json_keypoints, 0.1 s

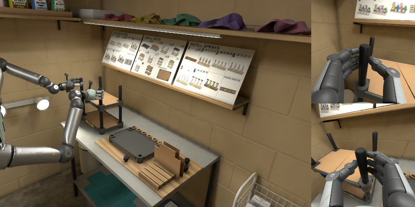R 713 174 1114, 83 52 -20, 52 -85 -4, 18, tips 0 -20 144, 23 14 146, 0 15 146, -23 15 146. L 659 485 1114, 91 42 -1, 42 -91 -1, 18, tips 0 20 145, 23 -16 146, 0 -16 147, -23 -15 147. Base. Camera 252 -1208 1619, 53 77 -37, 84 -55 6
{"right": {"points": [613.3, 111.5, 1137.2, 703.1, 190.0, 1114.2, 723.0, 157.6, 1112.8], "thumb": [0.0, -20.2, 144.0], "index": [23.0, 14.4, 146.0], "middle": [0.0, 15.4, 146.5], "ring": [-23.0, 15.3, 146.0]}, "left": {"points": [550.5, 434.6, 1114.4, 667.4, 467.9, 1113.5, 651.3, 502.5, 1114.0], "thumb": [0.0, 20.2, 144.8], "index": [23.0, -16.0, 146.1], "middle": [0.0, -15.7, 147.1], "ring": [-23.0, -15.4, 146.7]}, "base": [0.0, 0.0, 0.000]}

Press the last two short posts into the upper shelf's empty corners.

{"right": {"points": [613.4, 111.6, 1132.2, 707.1, 183.9, 1108.9, 719.2, 164.2, 1108.0], "thumb": [0.0, 6.8, 131.0], "index": [23.0, -2.4, 138.3], "middle": [0.0, -0.4, 139.7], "ring": [-23.0, 0.4, 140.0]}, "left": {"points": [550.6, 434.8, 1109.1, 664.3, 474.8, 1108.2, 654.6, 495.9, 1108.5], "thumb": [0.0, -10.4, 129.2], "index": [23.0, -0.3, 139.3], "middle": [0.0, 1.3, 140.9], "ring": [-23.0, 2.4, 138.9]}, "base": [0.1, -0.2, 0.000]}
